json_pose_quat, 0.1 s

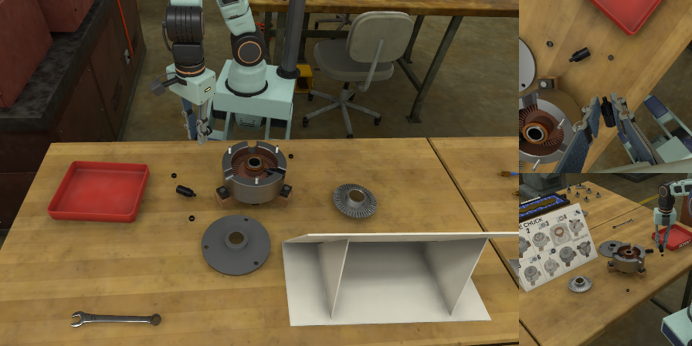R 426 -56 996, -1 1 -100, -47 -88 0, 21. Base. Camera 1079 174 1583, -68 -7 -73, -16 99 6
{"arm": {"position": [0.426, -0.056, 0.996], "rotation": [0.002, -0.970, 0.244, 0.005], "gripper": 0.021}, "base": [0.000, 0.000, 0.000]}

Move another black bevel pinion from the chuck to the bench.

{"arm": {"position": [0.426, -0.070, 0.941], "rotation": [0.001, -0.936, 0.352, 0.001], "gripper": 0.000}}
